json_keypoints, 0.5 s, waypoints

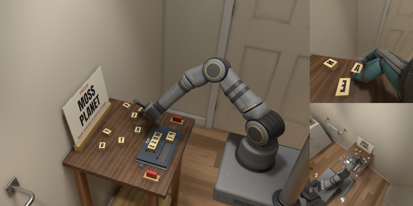R 586 -168 22, 63 -14 -76, -22 -97 0, 16, tips 13 19 104, 13 57 105, 5 37 59. Base. Camera 158 845 1021, 26 -71 -66, -94 -35 1
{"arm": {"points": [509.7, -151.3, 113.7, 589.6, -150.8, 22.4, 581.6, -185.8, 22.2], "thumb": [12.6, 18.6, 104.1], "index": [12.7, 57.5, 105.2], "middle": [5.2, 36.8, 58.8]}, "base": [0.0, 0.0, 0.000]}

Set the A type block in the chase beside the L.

{"arm": {"points": [493.2, -151.3, 154.4, 571.4, -144.0, 63.1, 570.1, -165.4, 62.7], "thumb": [13.7, 34.9, 99.6], "index": [14.9, 42.1, 100.4], "middle": [5.3, 36.8, 54.6]}, "base": [0.0, 0.1, 0.000]}
